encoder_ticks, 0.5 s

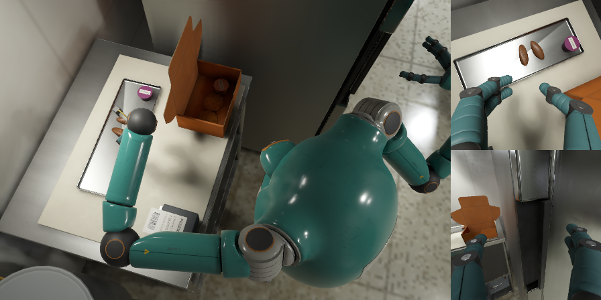R joints -33 10 116 124 -43 88 -127, 7 -502 288, 100 0 -7, 0 -100 0, 126, tips 0 -75 146, 12 74 147, -12 74 147. L joints 80 58 -49 107 70 -91 151, 542 172 162, 42 -5 -90, -3 -100 4, 44, tips 0 31 146, 12 -30 147, -12 -30 147. Torso joints 477. Base. Camera 28 383 1186, 24 -31 -92, -78 -63 1
1667,2162,3369,3457,1561,3052,602,126,0,-75,146,12,74,147,-12,74,147,2963,2710,1486,3261,2846,1011,3761,44,0,31,146,12,-30,147,-12,-30,147,477,0,0,2048

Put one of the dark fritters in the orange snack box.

1667,2161,3369,3458,1561,3053,601,126,0,-75,146,12,74,147,-12,74,147,2955,2579,1402,3023,2695,1086,3793,44,0,31,146,12,-30,147,-12,-30,147,477,0,0,2048
